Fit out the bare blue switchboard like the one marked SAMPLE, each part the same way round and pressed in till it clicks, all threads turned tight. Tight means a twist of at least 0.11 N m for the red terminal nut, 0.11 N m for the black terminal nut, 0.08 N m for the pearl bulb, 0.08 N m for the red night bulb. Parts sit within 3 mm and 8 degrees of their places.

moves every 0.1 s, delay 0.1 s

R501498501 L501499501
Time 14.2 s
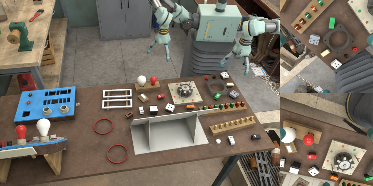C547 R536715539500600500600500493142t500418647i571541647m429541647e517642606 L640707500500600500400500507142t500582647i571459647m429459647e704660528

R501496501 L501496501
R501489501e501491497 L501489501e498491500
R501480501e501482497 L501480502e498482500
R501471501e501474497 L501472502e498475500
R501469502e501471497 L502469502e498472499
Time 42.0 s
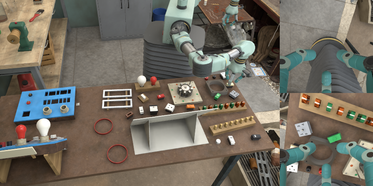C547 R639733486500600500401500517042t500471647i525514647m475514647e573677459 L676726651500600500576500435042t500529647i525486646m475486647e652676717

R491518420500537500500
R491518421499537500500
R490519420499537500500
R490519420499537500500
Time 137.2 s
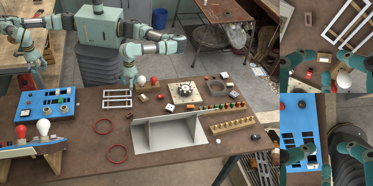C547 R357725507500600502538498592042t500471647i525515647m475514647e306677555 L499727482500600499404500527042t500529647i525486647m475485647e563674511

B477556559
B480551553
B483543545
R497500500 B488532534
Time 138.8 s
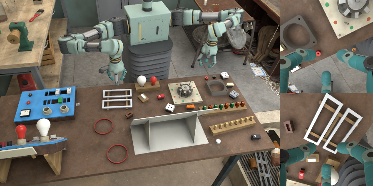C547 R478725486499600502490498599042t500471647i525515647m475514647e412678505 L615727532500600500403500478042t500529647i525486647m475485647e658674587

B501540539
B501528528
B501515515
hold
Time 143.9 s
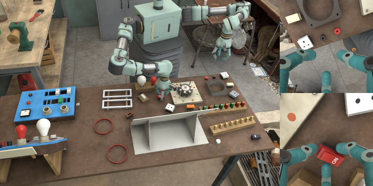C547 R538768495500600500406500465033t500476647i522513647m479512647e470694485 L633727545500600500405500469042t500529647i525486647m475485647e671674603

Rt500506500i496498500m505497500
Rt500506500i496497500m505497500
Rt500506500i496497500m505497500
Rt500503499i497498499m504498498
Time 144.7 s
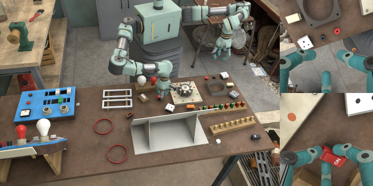C547 R538768495500600500406500465020t500484646i518510646m484508646e470694485 L633727545500600500405500469042t500529647i525486647m475485647e671674603

R499471500500507500500i487494494 L529525478500479500500
R498455500500511500500m514494493 L542537468500470500500
R490443498500513500500 L551545462500464500500
R478438496500514500500 L555549459500461500500
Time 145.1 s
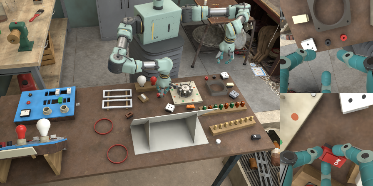C547 R538759495500600500404500473020t500485646i518510646m484508646e469687485 L642735537500600500414500449042t500529647i525486647m475485647e672679601

R461440493500515500500 L552551462500459500500
R446446490500515500500 L545552467499459499500
R434452488500515500500 L533549476499465499500
R428456486500515500500 L520544486499475499500
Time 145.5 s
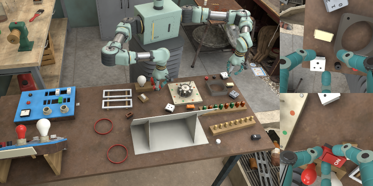C547 R527741493500600499401500488020t500485646i518510646m484509646e454677490 L658751525499600501443500418042t500529647i525486647m475485647e671688594

R430461487500514500500 L509533493499485499500
R438466489501512500500
R453474492501509500500
R471484495
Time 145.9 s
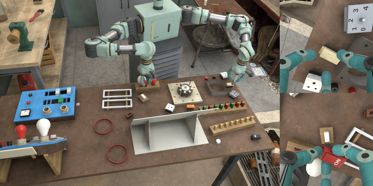C547 R506729489501600500400501503020t500485646i518510646m484509646e434674499 L661761523500600500458500409042t500529647i525486647m475485647e670693592

R486492498500503501500 L500501501
Ri486495493m515494493 L500500501
hold
hold
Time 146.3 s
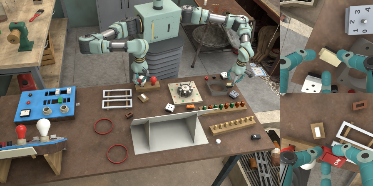C547 R501727488500600500400500506020t500485646i518510646m484509646e432673501 L661761522500600500458500409042t500529647i525486647m475485647e670693592

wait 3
L500498501
hold
hold
L498501502500501500500
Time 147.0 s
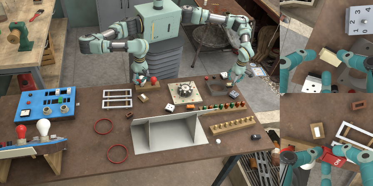C547 R501727488500600500400500506020t500485645i518510646m484509646e432673501 L661761523500600500458500409042t500529647i525486647m475485647e670693592

L495504503501502500500
L495510503
L496514503
Rt500508497m516495493 L498515502500501500500
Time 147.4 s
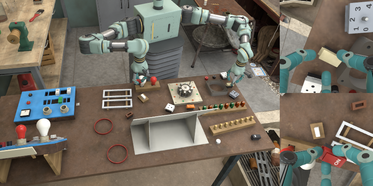C547 R501727488500600500400500506020t500485645i518510646m484509646e432673501 L660764523500600501457501410042t500529647i525486647m475485647e670694592

L499513501
L500508501
hold
hold
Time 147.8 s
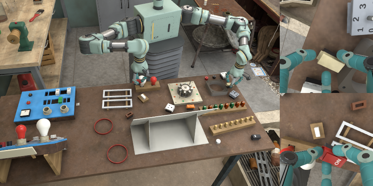C547 R501727488500600500400500506020t500485646i518510646m484510646e432673501 L660767523500600500456500410042t500529647i525486647m475485647e670696592

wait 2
Rt500507497i485495493m516494492 L499499501t500495500i495503500m504503500
hold
Lt500495500m504503500
Lt500495500i495503500m505502500
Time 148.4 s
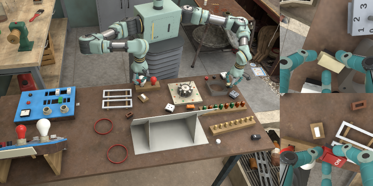C547 R501727488500600500400500506020t500485646i518511646m484510646e432673501 L660768523500600500456500410033t500525647i521488647m478488647e670696592

Lt500495500i495503500m505502500
Lt500495500i495503500m505502500
Lt500499500i495503500m502501500
Lt500496498i495503498m504503498
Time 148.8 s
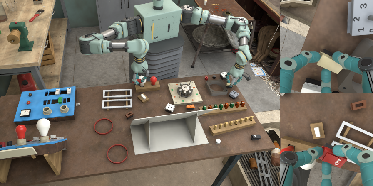C547 R501727488500600500400500506020t500485646i518511646m484510646e432673501 L660768523500600500456500410025t500520647i517490647m482489647e670696592

Lt500493496i491505495m509506495
Lt500489495i489506493m513508493
L500494501500501500500
L500486501500504500500m512508494
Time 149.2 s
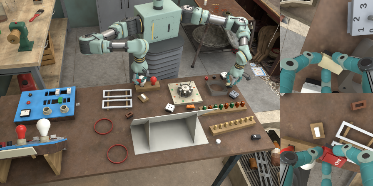C547 R501727488500600500400500506020t500485646i518511646m484510646e432673501 L660768523500600500456500410022t500519646i515491646m483490646e670696592

L499472501500508500500i489506494
L498457502500512500500
L493445506500514500500t500490496m512509493
L485439513500515500500
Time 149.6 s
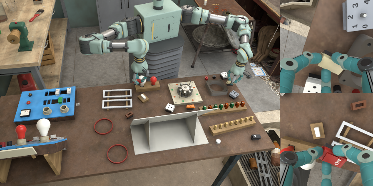C547 R501727488500600500400500506020t500485646i518511646m484510646e432673501 L660759523500600500449500414021t500519646i515491646m483489646e670690593

L474441522500516500500
L463445532500516500500
Rt500506497i484495493 L454451539500516500500
L449455544500516500500
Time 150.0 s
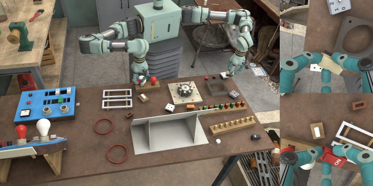C547 R501727488500600500400500506020t500485646i518511646m484510646e432673501 L652742530500600500435500424021t500519646i515491646m483490646e671681599

L450460543500515500500
L455465539500513500500
R500499501 L465474530501509501500
L478484519501506501500
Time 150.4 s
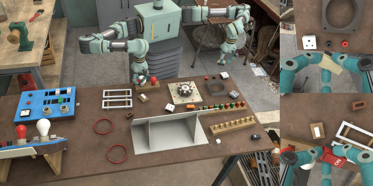C547 R501727488500600500400500506020t500485646i518511646m484510646e432673501 L638730542501600499424500435021t500519646i515491646m483490646e672676604

hold
hold
L499498502
hold
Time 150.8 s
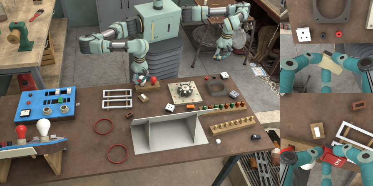C547 R501727488500600500400500506020t500485646i518511646m484510646e432673501 L634727546500600500421500438021t500519646i515491646m483490646e672676605

Lm512510493
B500499497
B498495488
B496490475
B494484462
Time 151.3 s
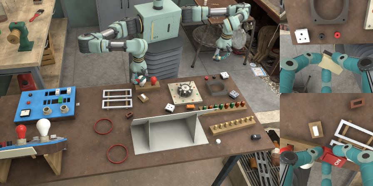C547 R496727489499600500400499510020t500485646i518511646m484510646e426673504 L631727542499600500419499441021t500519646i515491646m483490646e670676600

B493479451
B491475441
B489472433
B487470427
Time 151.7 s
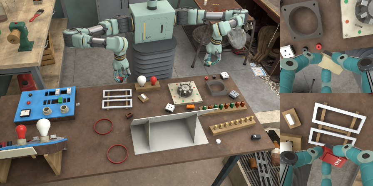C547 R465727495500600500404500526020t500485646i518511646m484510646e400673523 L607727526500600500411500455021t500519646i515491646m483490646e656676576

B487469423
B487468421
Rt500505498 B487468422
B488470427
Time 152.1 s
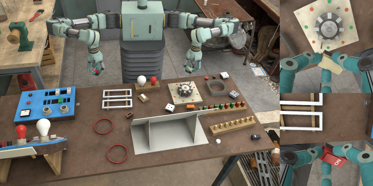C547 R427727513500600500412500547020t500485646i518511646m484510646e370673555 L572727511500600500403500477021t500519646i515491646m483490646e631676549

Lt500489495m511510493 B489472433
B490475441
B492479450
Li490507495 B494485462
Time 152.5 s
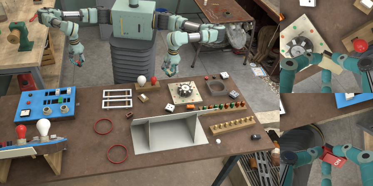C547 R400727533500600500422500562020t500485646i517511646m484509646e352673583 L543727505500600500400500494021t500519646i515491646m483490646e608676531

Lt500492497i495504498m508508496 B496490475
B498495488
B502498492
Li495504497 B507498485
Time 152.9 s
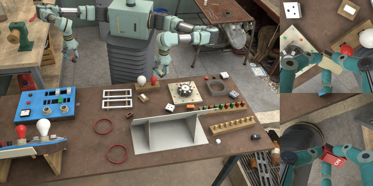C547 R394727539500600500425500566020t500485646i517511646m484509646e348673592 L535727504500600500400500499022t500519646i515492646m482490646e601676527

B513495472
B518492459
B523490447
B526488438
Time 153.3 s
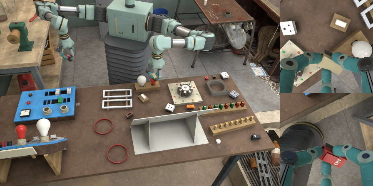C547 R382727544500600500433500574020t500485646i517511646m484509646e342673602 L517727493500600500401500511022t500519646i515492646m482490646e585676508

B529486431
Rt500505498m517495492 B531485425
B533484422
B533484422
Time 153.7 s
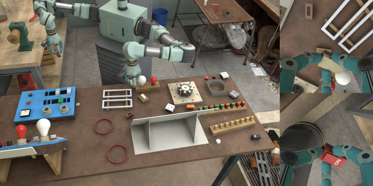C547 R359727558500600500450500587020t500485646i518511646m484509646e332673623 L481727479500600500405500532022t500519646i515492646m482490646e551676480

B532485424
L500498502 B530486428
B527487435
Lt499491496i496503498 B524489445
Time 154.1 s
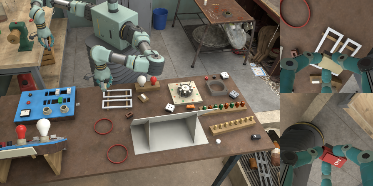C547 R340727576500600500470500595020t500485646i518511646m484509646e328673646 L442727473500600500414500551022t500519646i515492646m482490646e511676459

B519492455
B514494467
B508496480
hold
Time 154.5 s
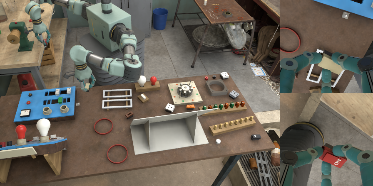C547 R332727587500600500480500598020t500485646i518511646m484509646e328673657 L423727474500600500420500559022t500519646i515492646m482490646e491676453

hold
hold
hold
hold
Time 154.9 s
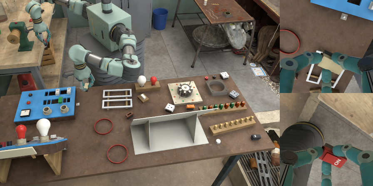C547 R333727587500600500480500598020t500485646i518511646m484509646e328673657 L424727474500600500420500560022t500519646i515492646m482490646e490676453

hold
hold
hold
R503487495t500504498
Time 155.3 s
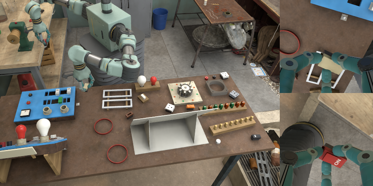C547 R333727587500600500480500598020t500485646i518511646m484509646e328673657 L424727474500600500420500560022t500519646i515492646m482490646e490676453

R504478487
R507474466500501500500
R512477447m517496491
R515485429
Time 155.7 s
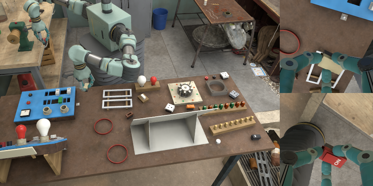C547 R334721579500600500481500598020t500484646i518511646m484509646e326669648 L424727474500600500420500560022t500519646i515492646m482490646e490676453

R518492420500501500500i484496493
R519496416500501500500m517496492
R520498415
R520499416500501500500
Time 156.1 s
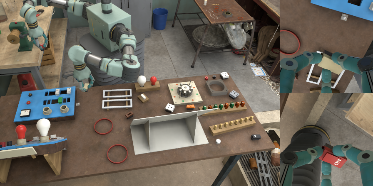C547 R339719553500600501482499598020t500485646i518511646m484509646e325665622 L424727473500600500420500560022t500519646i515492646m482490646e490676453

R520499416
R520499415499501500500
R519499415499501500500 Lt499491496i496502498m509509495
R519499415
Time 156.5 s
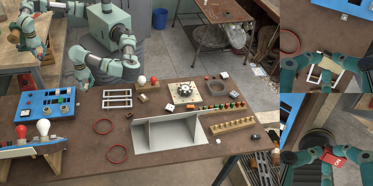C547 R345719527501600501483499598020t500485646i518511646m484509646e331664595 L424727473500600500420500560022t500519646i515491646m482490646e490676453

R518501417499501500500
R517508422
R516518430499501501500
R512532446499501501500
